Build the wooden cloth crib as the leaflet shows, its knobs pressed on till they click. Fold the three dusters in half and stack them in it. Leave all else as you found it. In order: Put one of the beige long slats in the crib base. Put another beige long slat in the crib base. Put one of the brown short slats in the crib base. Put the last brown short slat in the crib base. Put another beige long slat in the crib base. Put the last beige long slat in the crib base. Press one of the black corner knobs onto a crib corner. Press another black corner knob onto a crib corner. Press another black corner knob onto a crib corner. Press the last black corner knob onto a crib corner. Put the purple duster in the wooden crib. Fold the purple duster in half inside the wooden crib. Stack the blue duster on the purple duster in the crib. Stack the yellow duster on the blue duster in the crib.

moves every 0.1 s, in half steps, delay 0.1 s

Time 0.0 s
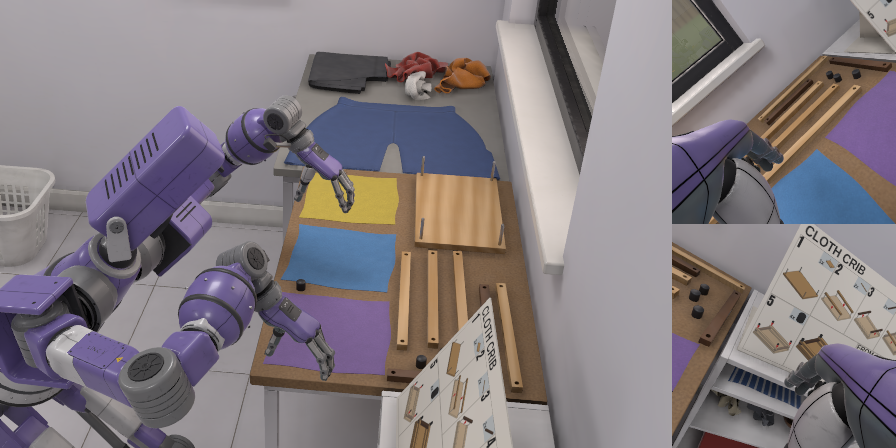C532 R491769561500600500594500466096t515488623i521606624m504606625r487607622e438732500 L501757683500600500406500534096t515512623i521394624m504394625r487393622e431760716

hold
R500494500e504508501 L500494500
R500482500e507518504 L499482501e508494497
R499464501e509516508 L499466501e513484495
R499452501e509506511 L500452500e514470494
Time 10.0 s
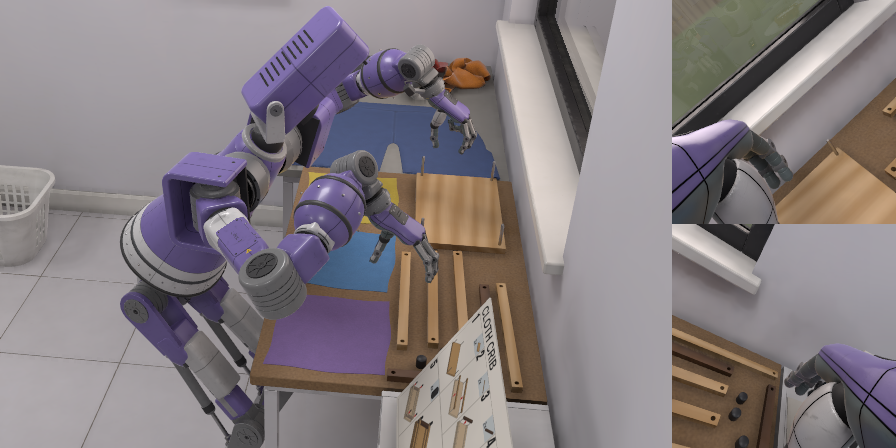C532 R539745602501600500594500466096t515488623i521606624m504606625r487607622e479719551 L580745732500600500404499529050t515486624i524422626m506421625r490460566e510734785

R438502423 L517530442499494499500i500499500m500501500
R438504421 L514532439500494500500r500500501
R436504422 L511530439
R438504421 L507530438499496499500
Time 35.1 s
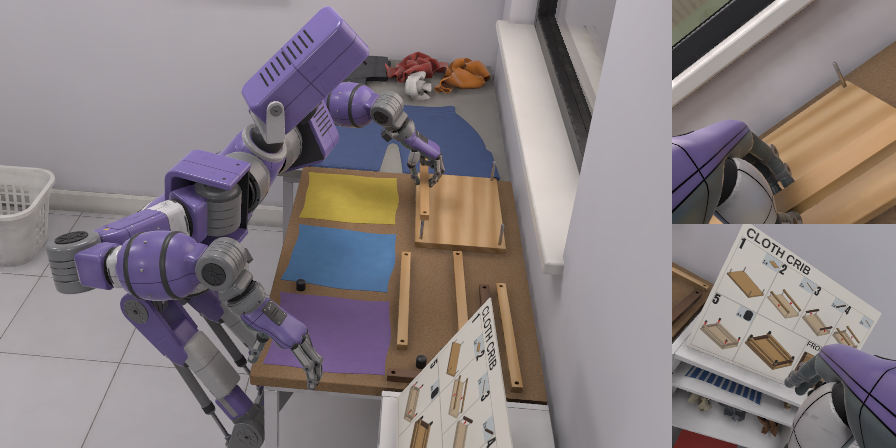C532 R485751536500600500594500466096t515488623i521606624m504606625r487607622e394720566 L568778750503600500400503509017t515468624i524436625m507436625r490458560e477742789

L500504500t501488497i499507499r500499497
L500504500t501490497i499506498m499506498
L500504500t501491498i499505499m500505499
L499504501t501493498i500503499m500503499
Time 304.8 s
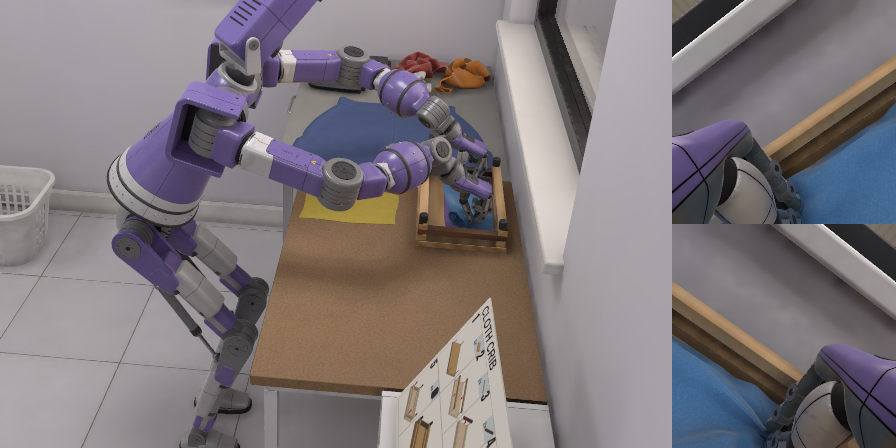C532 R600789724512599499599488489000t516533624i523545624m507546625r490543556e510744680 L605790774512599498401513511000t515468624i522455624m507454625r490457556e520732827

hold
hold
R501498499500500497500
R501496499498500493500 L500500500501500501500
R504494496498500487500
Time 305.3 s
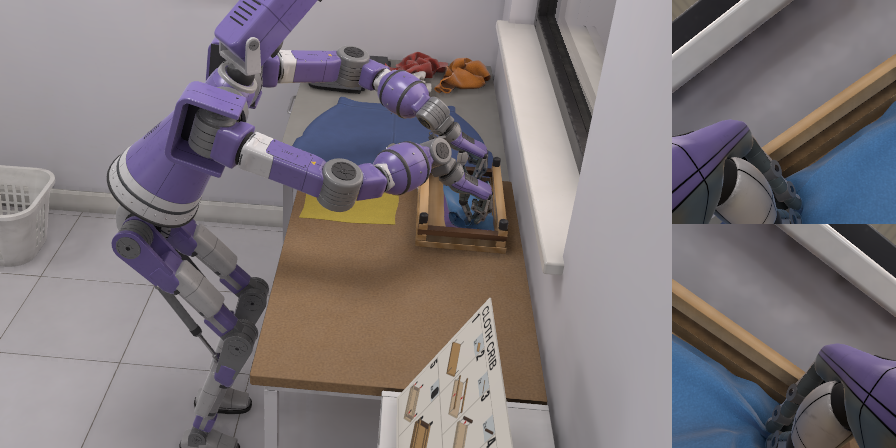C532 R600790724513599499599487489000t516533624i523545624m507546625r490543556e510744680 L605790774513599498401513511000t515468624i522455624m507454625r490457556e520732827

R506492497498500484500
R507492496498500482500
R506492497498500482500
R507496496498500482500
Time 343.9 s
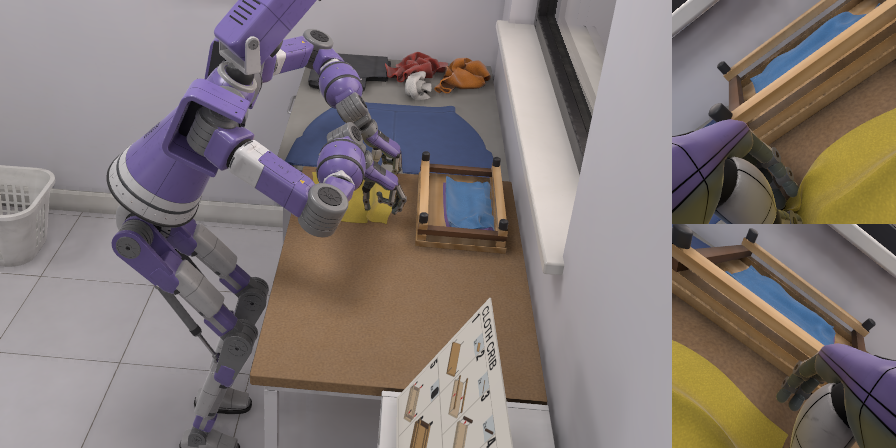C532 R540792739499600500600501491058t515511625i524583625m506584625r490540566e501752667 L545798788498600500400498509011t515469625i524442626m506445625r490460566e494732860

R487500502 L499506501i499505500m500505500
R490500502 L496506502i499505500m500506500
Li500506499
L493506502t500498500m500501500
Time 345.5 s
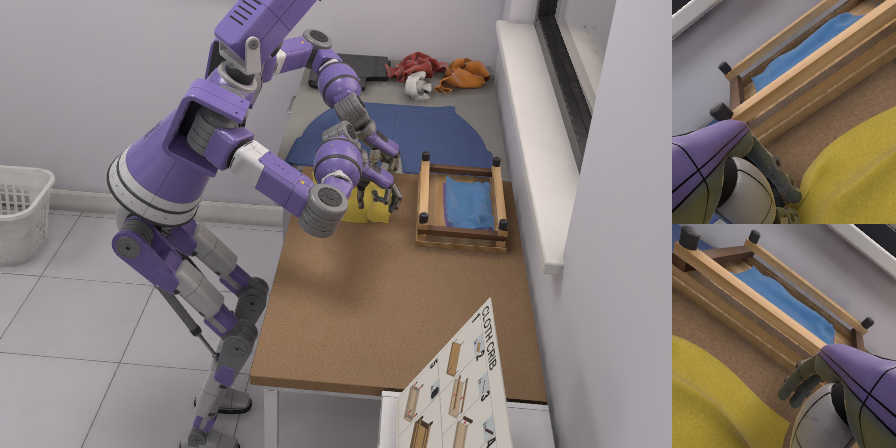C532 R537792739499600500600501491062t515508625i524585625m506585625r490540566e501753667 L545798789499600500400499509000t514465624i524449626m506452625r490459558e493733860

R501510499 Lr500499499
R503516500499500501500 Lr500499499
R503520500
R503524500
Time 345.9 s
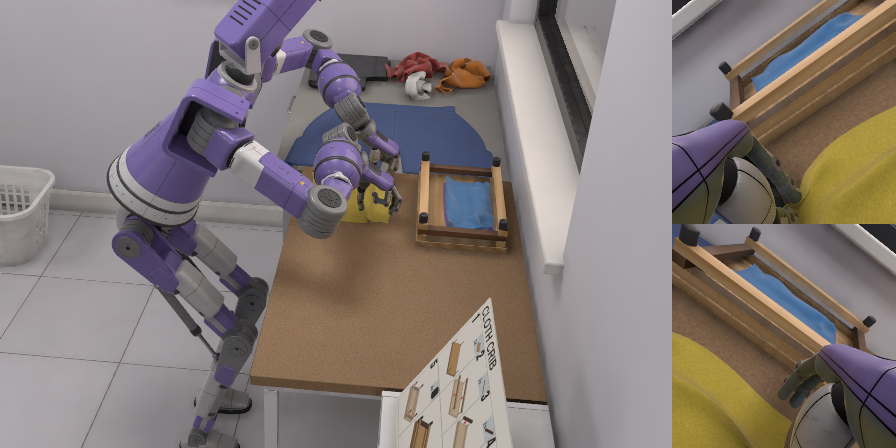C532 R537794739498600500600502491062t515508625i524585625m506585625r490540566e501754667 L545798789499600500400499509000t514465624i524448626m506452625r490458556e493733860

R504522498
R503518500e499502499
R500512500
R500506500
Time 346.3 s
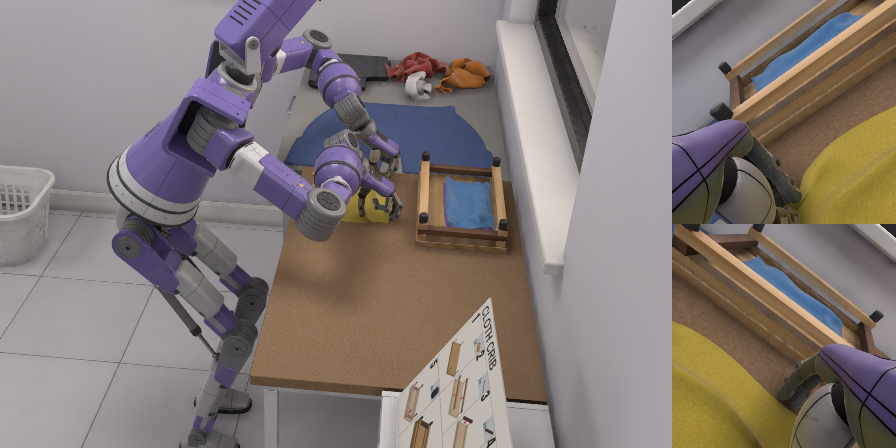C532 R538798739498600500600502491062t515508625i524585625m506585625r490540566e500755667 L545798789499600500400499509000t514465624i524449626m506452625r490457556e493733860

Rt500502499i500498500m500498500
R501504499t501505500i500497500r500500499
R503504500t501509499i500495500m500496500r500500497
R503504500t501512500i500493500m500494500
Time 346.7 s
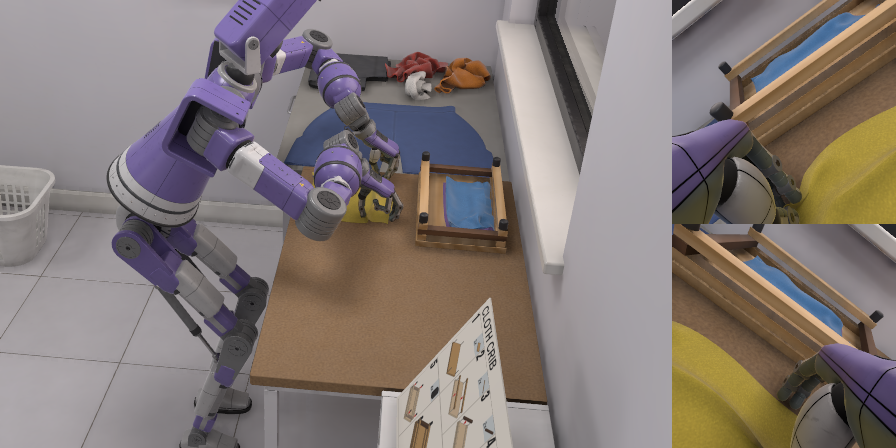C532 R538798739499600500600501491058t515511624i524584625m506584625r490540566e500755667 L545798789499600500400499509000t514465624i524449626m506452625r490457556e493733860

R503504500t500507500i500495500m500496500r500500497
R503504500t500509500i500492500m500494500r500500497
R503506500t500509499i500491500m500494500
R503506500r500500497
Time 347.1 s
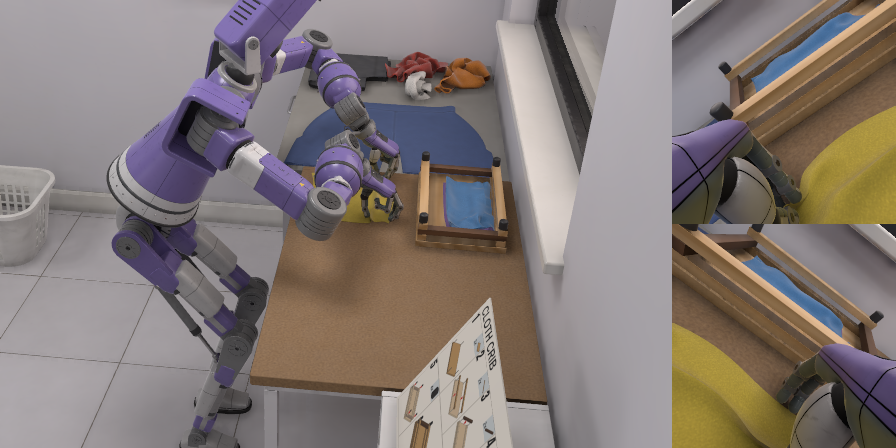C532 R539798739499600500600501491046t515518624i524580625m506578625r490540562e500755667 L545798789499600500400499509000t514465624i524448626m506452625r490457556e493733860

R501506499t500509498i499491499m500495499r500501497
R501506499t500507499i499491499m500495499
R501506499t500506499i499491499m500495499r500501497
Ri500492500
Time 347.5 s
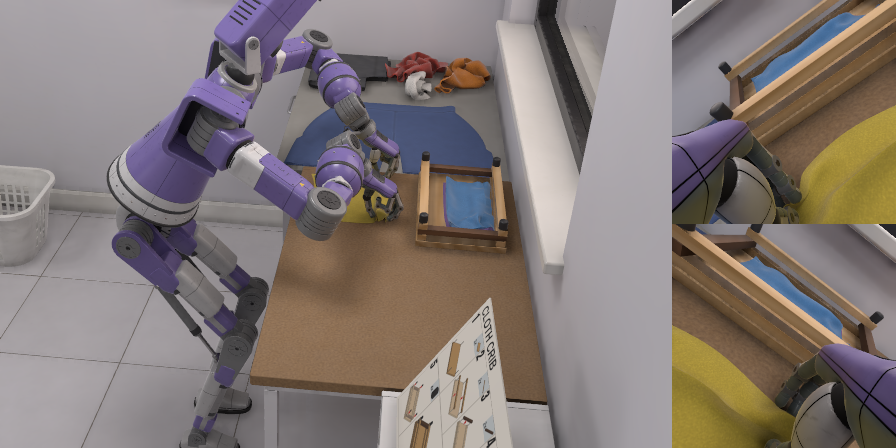C532 R540798739499600500600501491030t516529623i524575625m506571624r490541559e500755667 L545798789499600499400499509000t514465624i524449626m506452625r490457556e493733860

R500504500t500504499i500492499m500497500r500501498
R500504500i500492499m500497500
R500506500t500503500i499492499m500497500r500501499
R500504500t500503500m500497500r500501499
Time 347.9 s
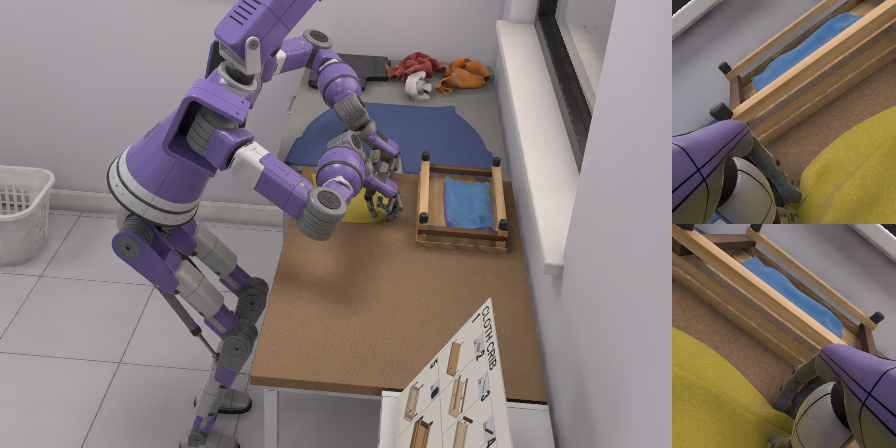C532 R540798739499600500600501491021t516533622i524569625m506567624r490542556e500755667 L545798789499600500400499509000t514465624i524449626m506452625r490457556e493733860

Rt500503500i499494500m500497500
Rt500503499m500497500
Rt500501500
Rt500498501i500496499m500500501r500500501
Rt500496502r500500502
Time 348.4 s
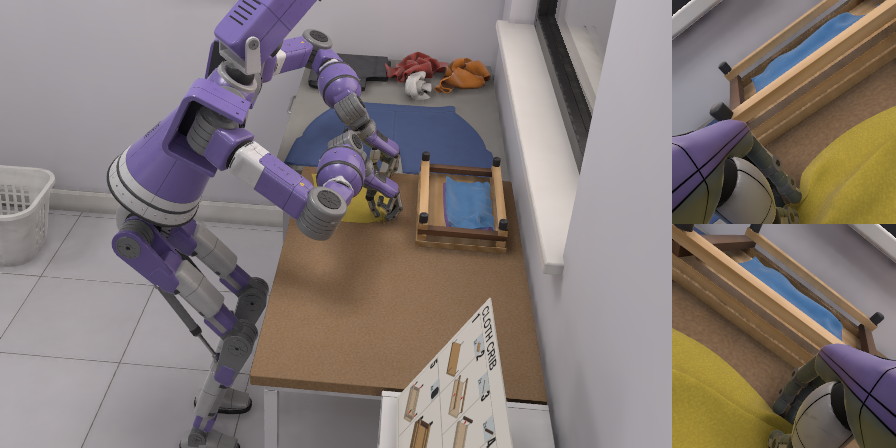C532 R541798739499600500600501491015t516536622i523567625m506563624r490543556e500755667 L545798789499600500400499509000t514465624i524448626m506452625r490457556e493733860

Rm500501501r500499503
Rt500497501i500498500r500499503
Rt500498501i500498500r500499504
Rt500502499i500496499m500497499r500499502
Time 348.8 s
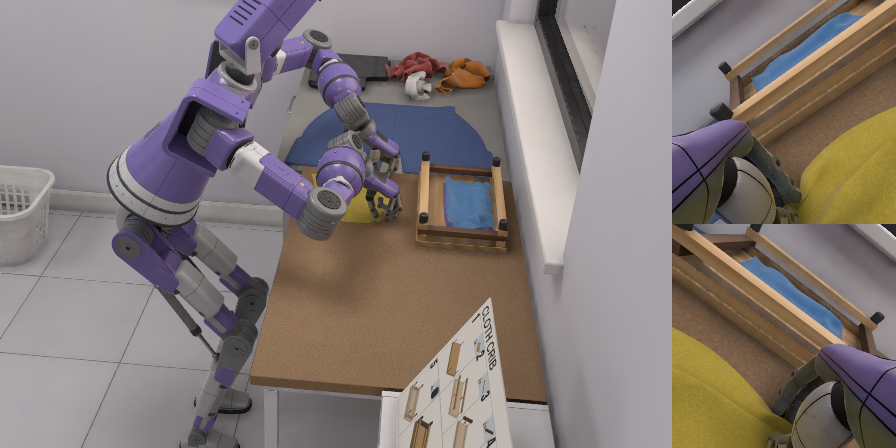C532 R541798739499600500600501491016t516534623i523565625m506564625r490542559e500755667 L545798789499600500400499509000t514465624i524449626m506452625r490457556e493733860

Rt500505499i500495499m500496499r500500499
hold
R497504500t500505499i499497500r500501497
Ri499498500m500499500r500501498
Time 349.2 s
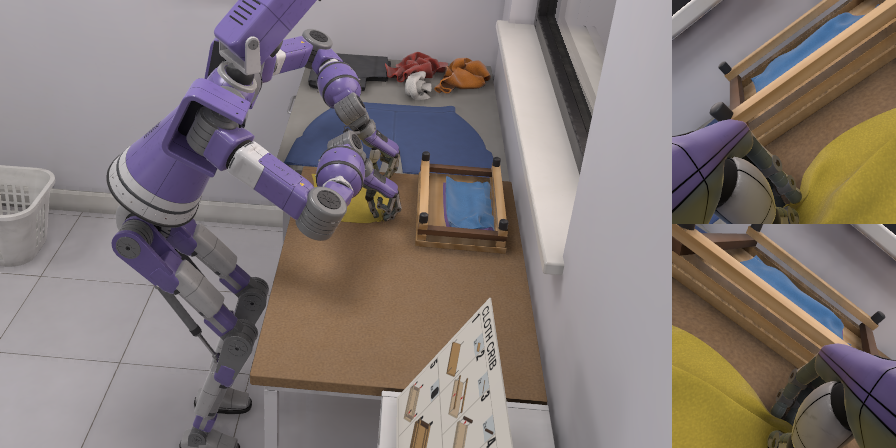C532 R540799739498600500600502491010t516536623i523560624m506561624r490542559e500755667 L544798789499600500400499509000t514465624i524449626m506452625r490457556e493733860

R499504499t500504499i500498500m500498500r500501498
R499504499t500504499
R497504500t500504499i500497500r500501499
R497504500t500504499m500499499
Rm500498499
R496504499t500503499i500497499
hold
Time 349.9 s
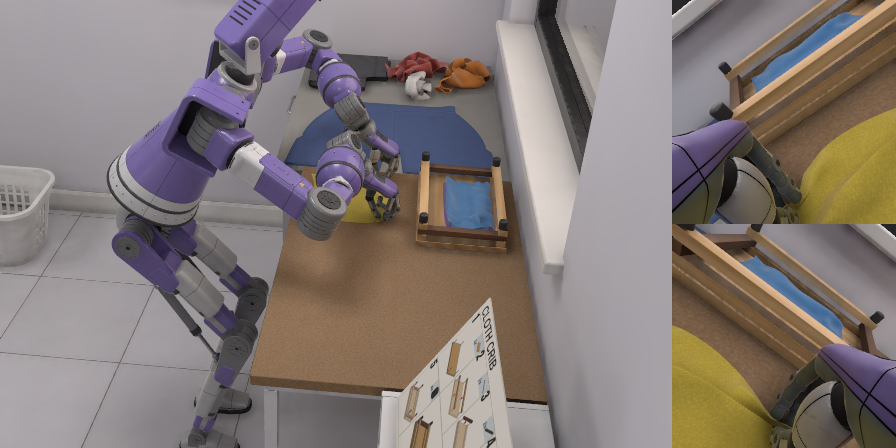C532 R540798739499600500600501491005t515539622i523559625m506559623r490543556e500755667 L545798789499600500400499509000t514465624i524449626m506452625r490457556e493733860

R497504500i500497499
Rt500502500
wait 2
Rt500503500m500498500
Ri499498500
Rt500503499
Rt500504498i499496499m500496499 Lt502491498
Rt501507497i499494498m500494498 L496504502t503486496i498509497m500508497
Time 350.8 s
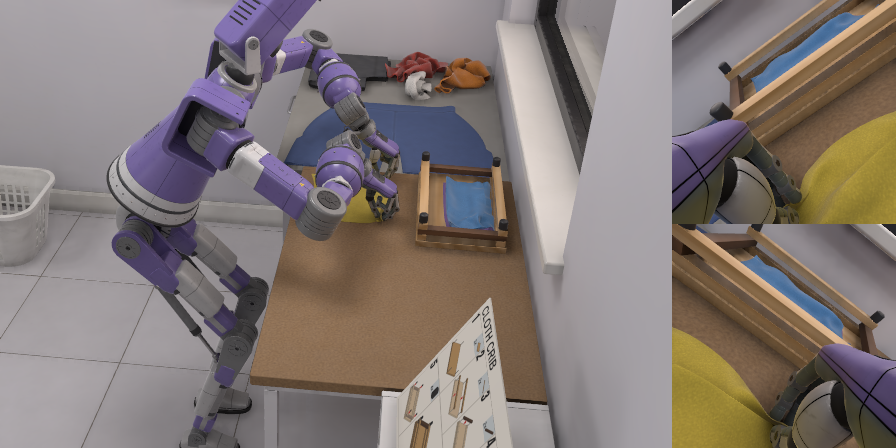C532 R540798739498600500600502491002t516541622i523558625m506559624r490544556e500755667 L545798789499600500400499509000t514465624i524449626m506452625r490457556e493733860

R499502499t501508497 L496502502m500508496
R497500500
Lt502485495i497509496
R499502501 Lm497508496
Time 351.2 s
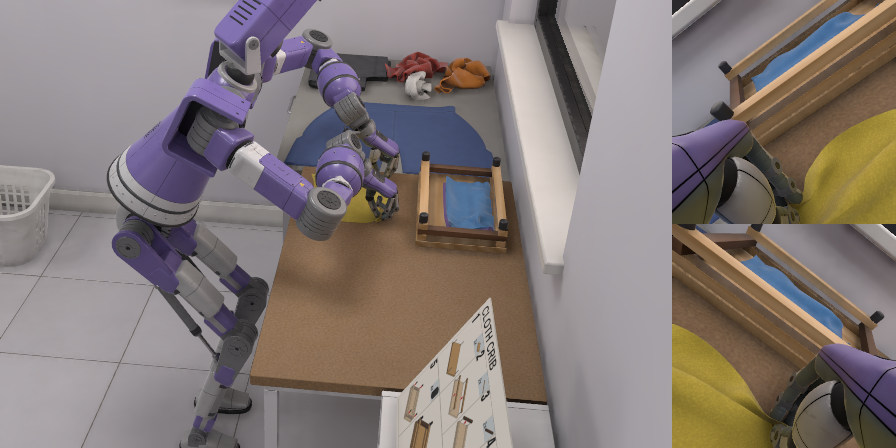C532 R540798739498600500600502491000t516542622i523557625m507557624r490544556e500755667 L544798789499600500400499509000t514465624i525450626m508452626r490457556e493732860

hold
hold
L500502500i497508497
hold
Lt503485495
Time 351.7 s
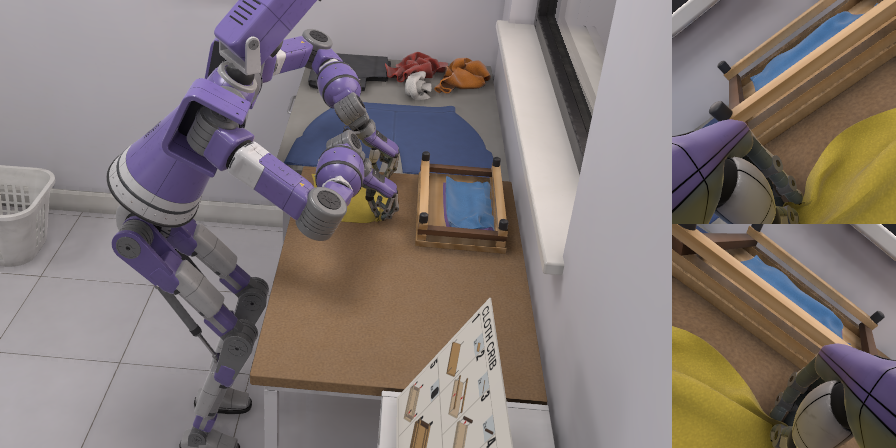C532 R540798739498600500600502491000t516542622i523557625m507557624r490544556e500755667 L544798789499600500400499509000t513464624i524451625m505452626r490457556e493733860

hold
R500498500 L501498501
R500494500500500497500 L501494501
R500488500 L501488501500500497500
R499484499498502496500 L500484500500502494500
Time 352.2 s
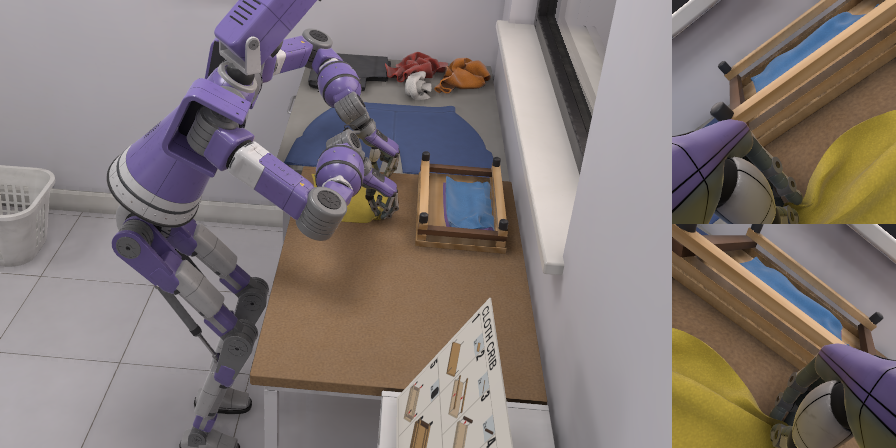C532 R539798739499600500600501491000t516542622i523556624m507556624r490544556e500755667 L544798789498600500400498509000t513464624i524451625m505452626r490457556e493732860

R499478499498502496500 L500478500500502494500
R500474500500502494500 L500474500500502494500
R500470500500502494500 L500470500500500494500
R500470500500502494500e507484498 L500470500500500494500
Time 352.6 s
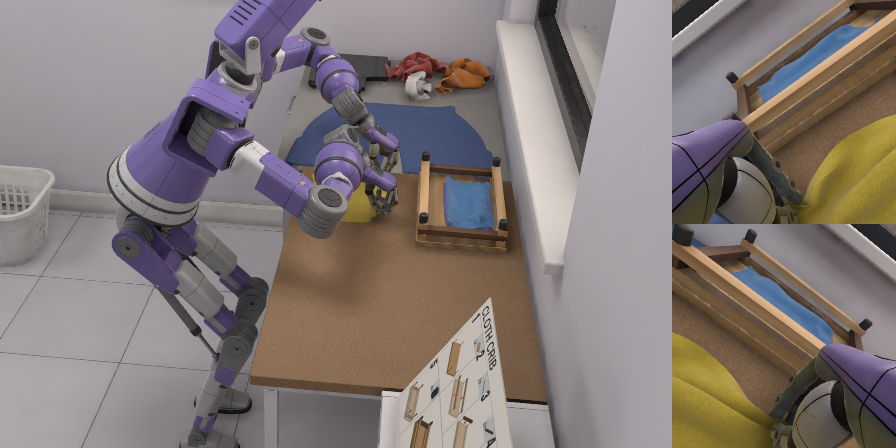C532 R539793739502600500599498490000t516542622i523556624m507555623r490544556e501754667 L544793789503600500401503510000t513464624i524451625m505452626r490457556e492731861

R500474500500500494500 L500474500498502496500
R500478500500500494500 L503480500498502496500
R501482499 L503484500
R500488500500502497500 L500488500500500497500
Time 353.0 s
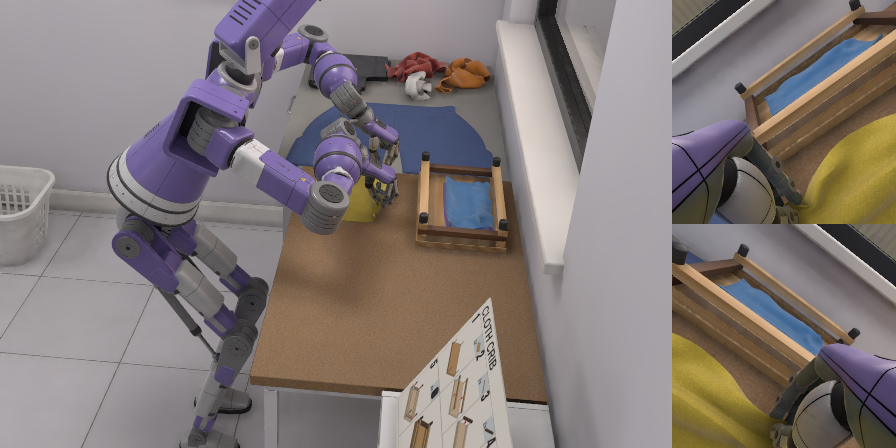C532 R540788739506600499599494489000t516542622i523556624m507555623r490544556e502751667 L545788789506600499401506511000t513464624i524451625m505452626r490457556e490730862

R500494500 L500492500
hold
hold
hold
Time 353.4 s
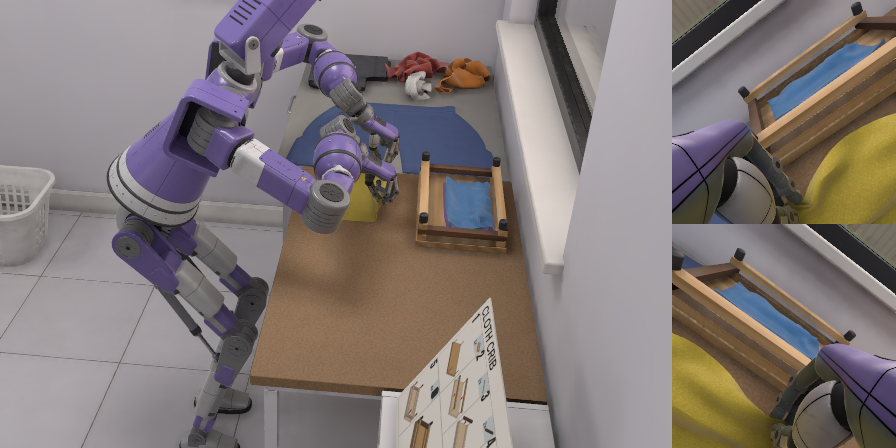C532 R540786739507600499599493488000t516542622i523556624m507555623r490544556e502751667 L545786789507600499401507511000t513464624i524451625m505452626r490457556e490729863

hold
hold
L499502499
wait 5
R500494500 L500494500501500499500
R499488499500500497500 L500488500500500497500
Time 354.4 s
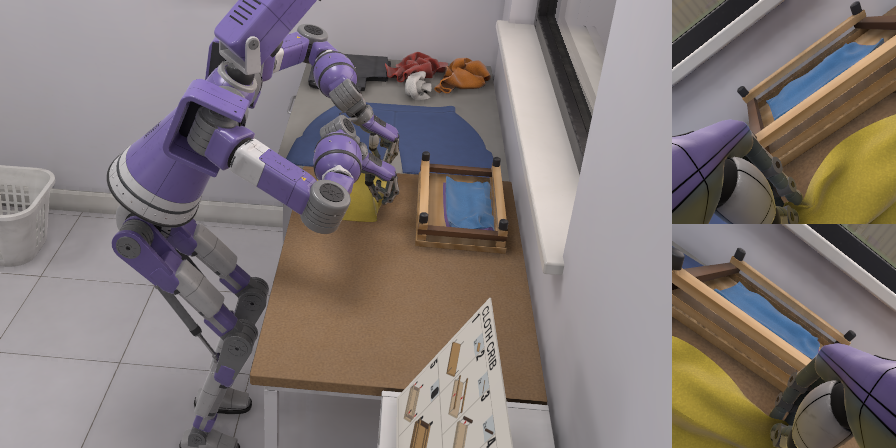C532 R540786739507600499599493488000t516542622i523556624m507555623r490544556e502751667 L545787789507600499401507511000t513464624i524451625m505452626r490457556e490729863

R499478499498500496500 L500478500500500494500
R500470497498500493500 L500470500500500494500
R501462499500500492500 L501462499500500492500
R501456499498500490500 L501456499498500490500
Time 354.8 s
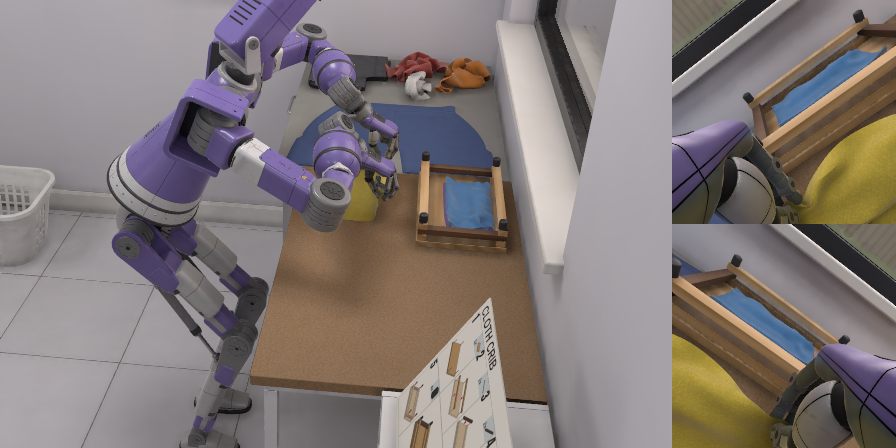C532 R540782738510599499599490489000t516542622i523556624m507555623r490544556e503749667 L545783789510600499401510511000t513464624i524451625m505452626r490457556e490728863

R501448499498500490500e511470500 L501448499498500490500e492480506
R501440499498500487500e513464501 L500438497498500487500e493476504
R501430496498500484500e513454498 L501430496498502484500
R501426496498500484500e514436497 L501428496498502484500
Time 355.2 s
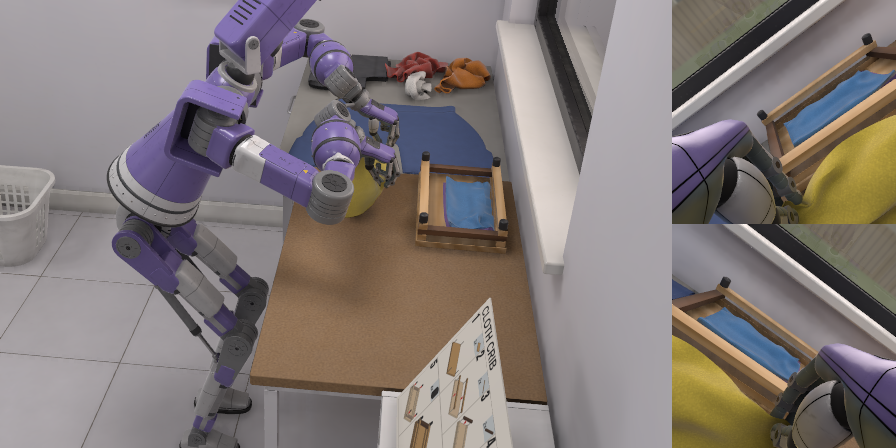C532 R540772738518598498598482489000t516542622i523556624m507555624r490544556e505744667 L545772788517598498402518511000t513464624i524451625m505453626r490457556e488725864

R501422496497498483500e513414493 L503424497498500484500
R503426494497500486500e508406491 L507424496498500484500
R507426493498500484500e501404490 L513424493498500484500
R514426491498500484500e494412489 L514428488500500483500
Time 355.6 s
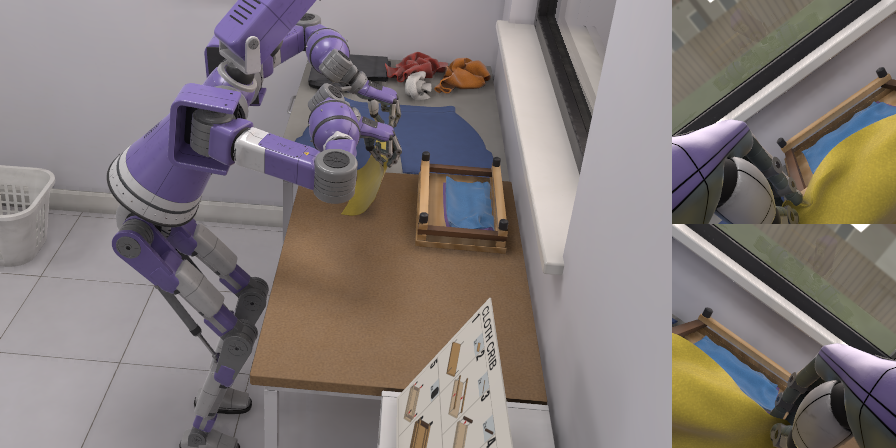C532 R541757737529596496595471490000t516542622i523556624m507555624r490544556e507728666 L546757787528596497405529511000t514464624i524451625m505453626r490457556e487721865

R521428487498500484500e488430486 L518430487500500483500
R525430483498500484500 L524430484498500484500
R528432482498500484500 L528430482498500484500
R528432482498500484500 L529432481498500484500
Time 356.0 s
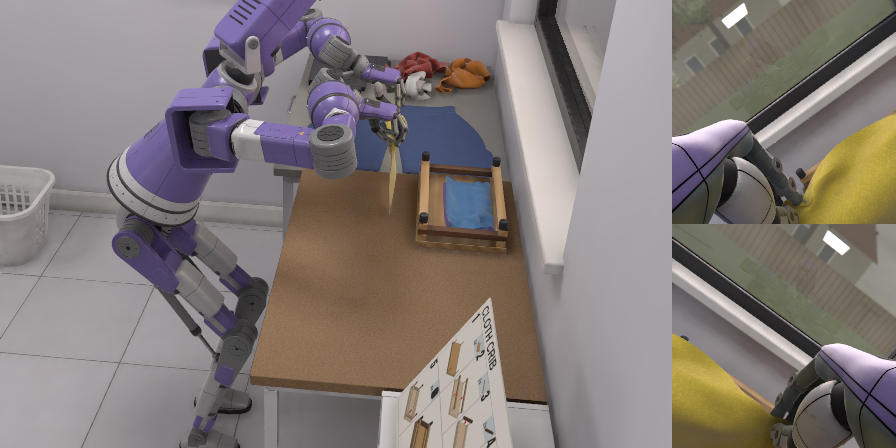C532 R545742734539592495591460490000t516542622i523556624m507555624r490544556e505713664 L551742785539592496409539511000t514464624i524451625m505453626r490457556e490717863

R525434485500500486500 L528436485498500484500
R521442487498500487500e487470490 L524442487498500487500
R518450490498500490500 L517450488498500490500e512480487
R515454493498500493500 L514454491498500493500
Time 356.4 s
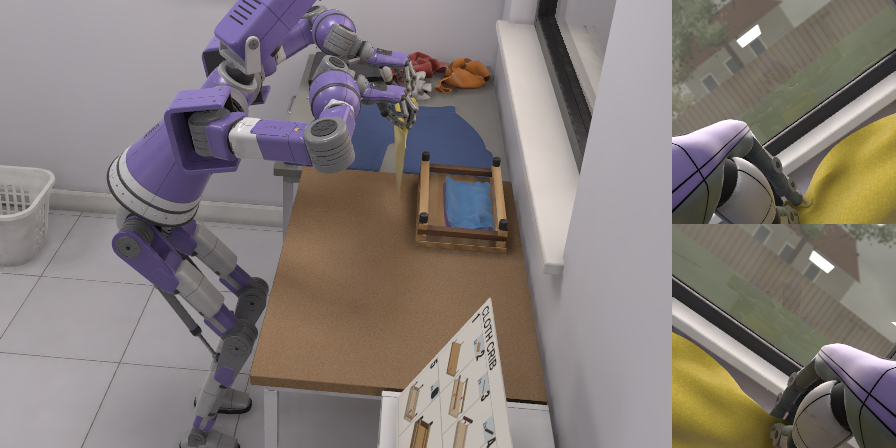C532 R551728731548588495587452490000t516542622i523556624m507555624r490544556e503708661 L556728781548588495413548510000t514464624i524451625m505453626r490457556e494713859

R511460494500500494500 L511462494500500494500
R510470496 L510468496500500494500
R507476496500500497500 L507476496
R506482497500500497500 L506482497
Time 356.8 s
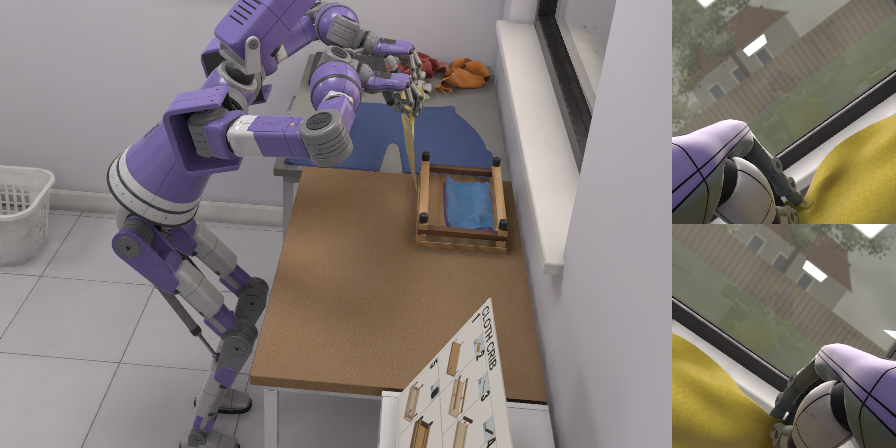C532 R553720730551586494585448491000t516542622i523556624m507555624r490544556e502704660 L559720780552585494415552510000t514464624i524451625m505453626r490457556e496710857

hold
R501498499
L500500500
hold
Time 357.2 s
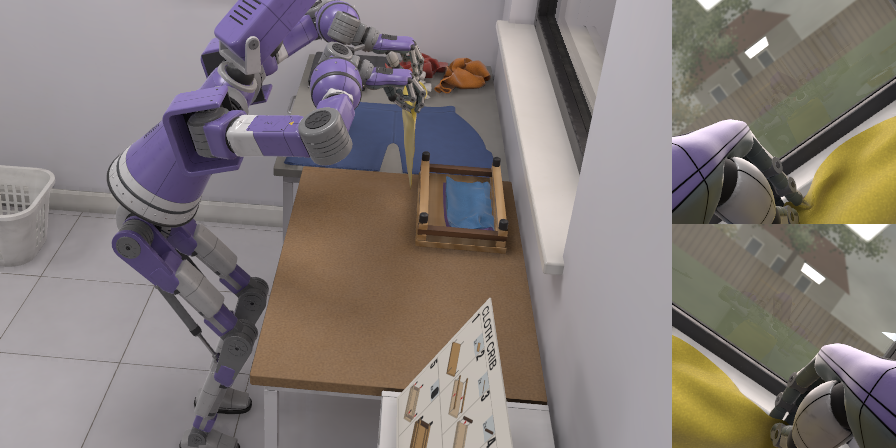C532 R554718729552585494584447491000t516542622i523556624m507555624r490544556e501703660 L560718779552585494416553510000t514464624i524451625m505453626r490457556e497709857

hold
hold
hold
hold
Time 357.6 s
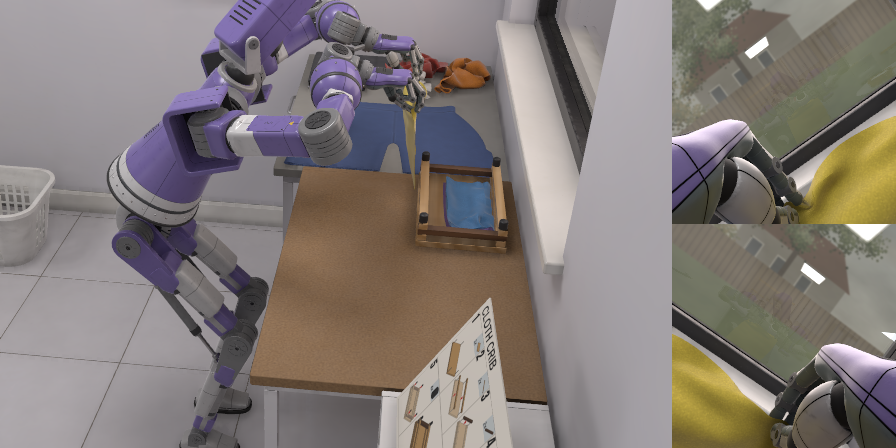C532 R554718729553585494584447491000t516542622i523556624m507555624r490544556e501704660 L560718779552585494416553510000t514464624i524451625m505453626r490457556e497709856

hold
hold
hold
hold
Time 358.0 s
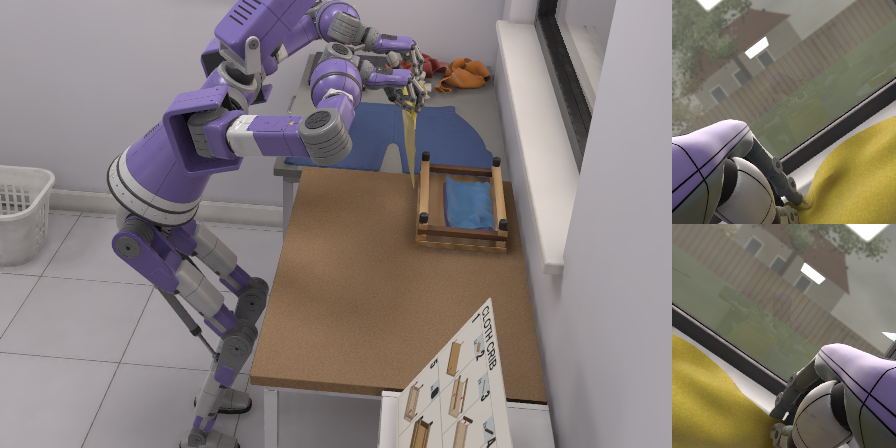C532 R554718729553585494584447491000t516542622i523556624m507555624r490544556e501704660 L560718779552585494416553510000t514464624i524451625m505453626r490457556e497709856

hold
hold
hold
hold
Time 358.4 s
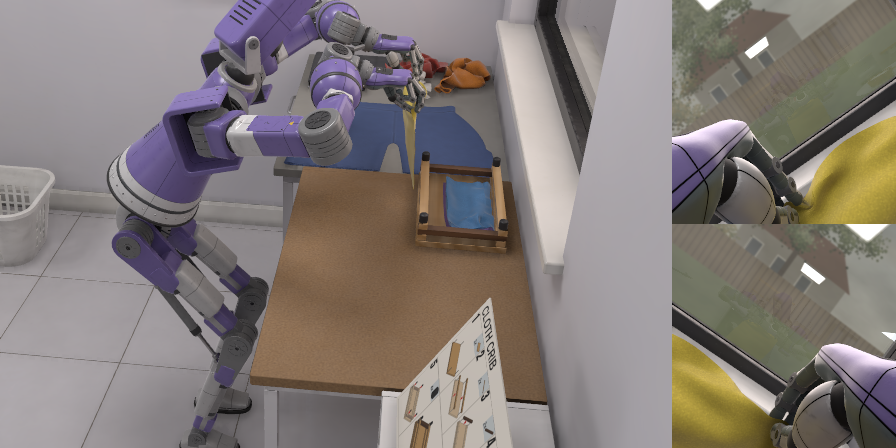C532 R554718729552585494584447491000t516542622i523556624m507555624r490544556e501704660 L560718779552585494416553510000t514464624i524451625m505453626r490457556e497709856

hold
hold
hold
hold
